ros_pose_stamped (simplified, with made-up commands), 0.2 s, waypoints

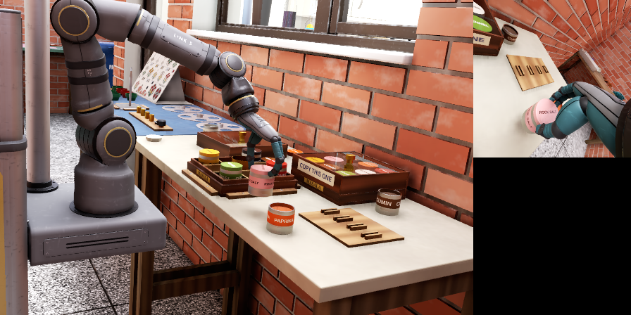R 333 -213 900, 1 0 -100, 38 -92 1, 44, tips 12 11 104, 18 68 105, 3 67 105. Base. Camera -203 -1074 1175, 47 85 -25, 88 -46 9
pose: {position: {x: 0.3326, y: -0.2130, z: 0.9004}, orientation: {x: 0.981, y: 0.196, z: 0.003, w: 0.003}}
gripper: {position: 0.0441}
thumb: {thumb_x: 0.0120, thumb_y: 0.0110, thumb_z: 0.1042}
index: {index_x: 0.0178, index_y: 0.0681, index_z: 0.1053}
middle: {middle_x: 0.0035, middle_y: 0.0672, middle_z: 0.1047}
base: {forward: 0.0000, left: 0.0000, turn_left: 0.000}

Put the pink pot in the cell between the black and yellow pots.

pose: {position: {x: 0.3556, y: -0.1686, z: 0.9404}, orientation: {x: 0.969, y: 0.247, z: 0.003, w: 0.003}}
gripper: {position: 0.0294}
thumb: {thumb_x: 0.0147, thumb_y: 0.0394, thumb_z: 0.0976}
index: {index_x: 0.0171, index_y: 0.0491, index_z: 0.1014}
middle: {middle_x: 0.0036, middle_y: 0.0571, middle_z: 0.1021}
base: {forward: 0.0005, left: -0.0004, turn_left: -0.001}
